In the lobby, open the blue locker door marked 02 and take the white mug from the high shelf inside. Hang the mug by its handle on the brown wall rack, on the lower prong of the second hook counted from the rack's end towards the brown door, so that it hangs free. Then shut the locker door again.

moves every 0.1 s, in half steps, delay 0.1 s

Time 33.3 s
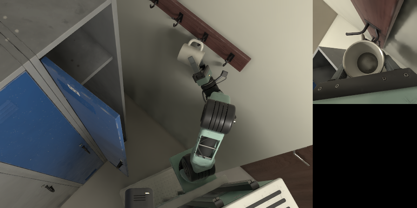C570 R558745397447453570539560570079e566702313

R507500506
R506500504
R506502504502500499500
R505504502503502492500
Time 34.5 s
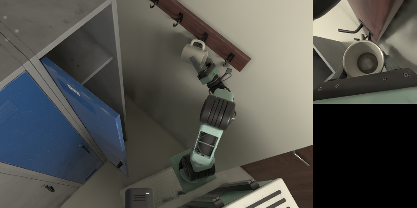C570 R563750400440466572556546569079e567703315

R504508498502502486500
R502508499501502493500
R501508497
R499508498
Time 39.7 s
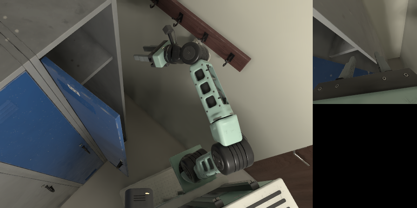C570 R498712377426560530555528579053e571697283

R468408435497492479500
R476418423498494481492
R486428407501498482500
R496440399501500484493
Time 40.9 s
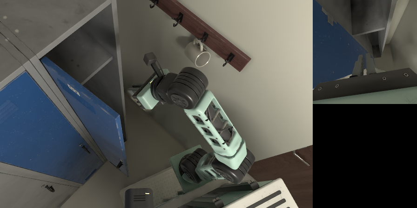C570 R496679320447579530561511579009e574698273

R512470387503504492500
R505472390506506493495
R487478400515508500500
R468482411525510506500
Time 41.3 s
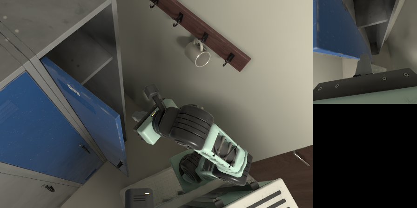C570 R497673295452579538565503576000e572698272

R454488424531510510500
R447490441532510512500
R446494468527508512500
R445496499519504509500
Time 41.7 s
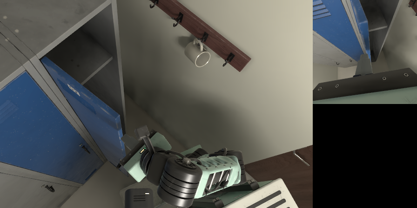C570 R489671284451567555570493571000e567698271

R450496521
R458496533503500503500
R470496527
R484498509
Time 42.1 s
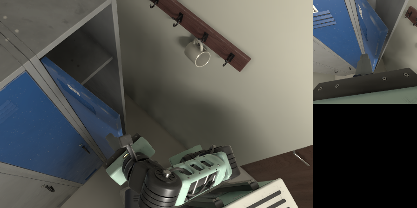C570 R480671289449562560572491569000e562698272

hold
R501500497
hold
hold
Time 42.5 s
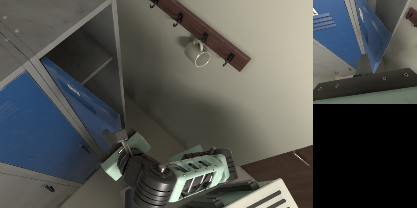C570 R479671289449562560572491569000e562698272

hold
hold
R502498499
R509500511499500498500e495496542
R516500526498502496500e482496592
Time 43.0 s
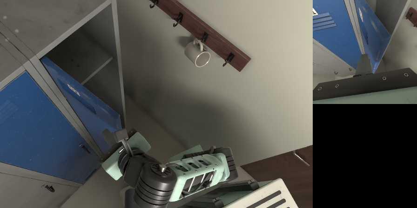C570 R480671291450562560572491569000e562698275

R520502539497502497500e476500606
R525498546495502498500
R531500548497502497500
R530500550496502495500e511502543
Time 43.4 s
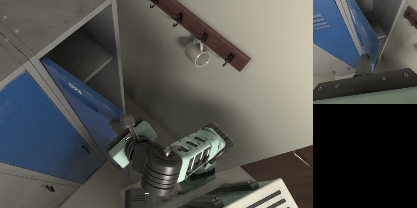C570 R484671299451564559572492569000e559698292

R529500555496504495500e519502533
R527498558496504495500e524502524
R525500565496502495500e524502524
R523498569496502495500e524502520
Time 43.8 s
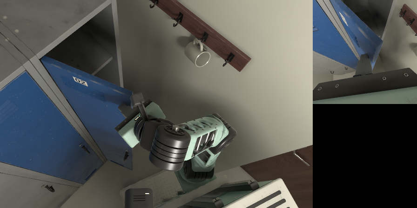C570 R490671311454568558573491568000e563699298

R518498573497502497500e519504518
R511498572497500497500e515502513
R505500573e514502507
R501498574e510502508
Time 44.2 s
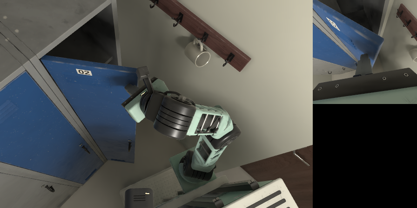C570 R493671326456570556573492568000e567699301

R496500574500498500500e503502512
R492498574501496502500e498502510
R485498573503496503500
R480498571503494503500
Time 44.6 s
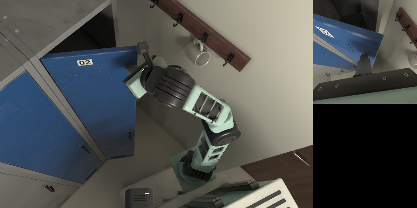C570 R492670342454569556572492569000e567700303

R474500569504494505500
R469500567507494506500
R466498566507492506500
R464498560507492506500
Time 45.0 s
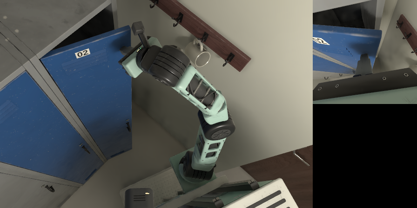C570 R486671356449566555568492573000e563702310

R464498552507494506500
R468498541507494506500
R474498530504494505500
R478498523504496505500
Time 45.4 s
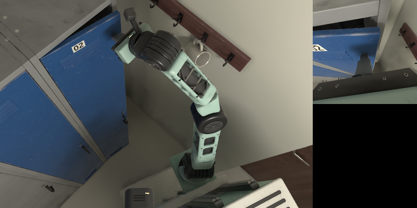C570 R480671365444562555565491575000e558704315

R481498517503496503500
R484498514
R487498510502498504500
R488500508503498503500
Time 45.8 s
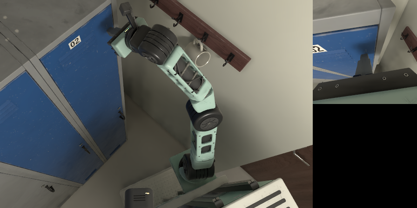C570 R476671369442560555564491576000e555705317

R495498504
R497498497
R498498496
hold
hold
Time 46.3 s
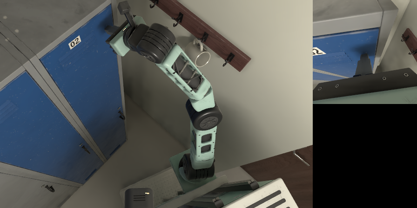C570 R475671370442559556564491577000e555705317

R513498485
R529496471500500500540e543492493
R548486456500500500540e554488484
R557478447500500500540
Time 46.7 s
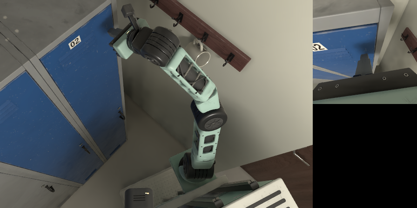C570 R480670366441559556564491577000e562704316

R549474449500500500540
R537478461500500500540
R519486478499500498540
R507494492499500498540
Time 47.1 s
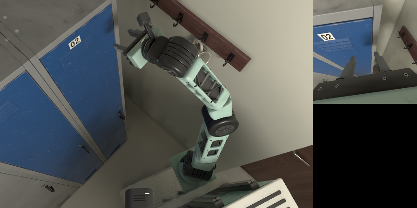C570 R488666358442559556564491577091e568702311

R498498496500500500530
hold
hold
hold
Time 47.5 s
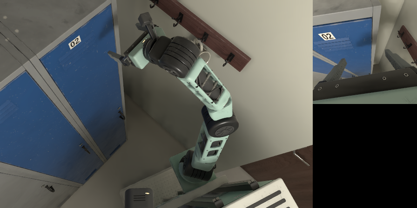C570 R488666358442559556564491577110e568702311

hold
hold
hold
hold
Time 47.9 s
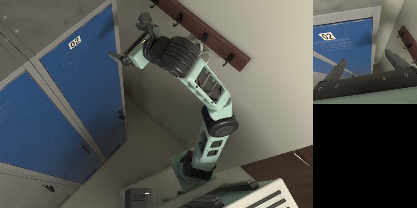C570 R488666358442559556564491577110e568702311

hold
hold
hold
hold
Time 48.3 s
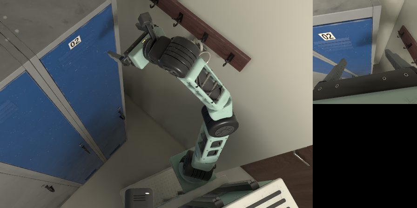C570 R488666358442559556564491577110e568702311

done
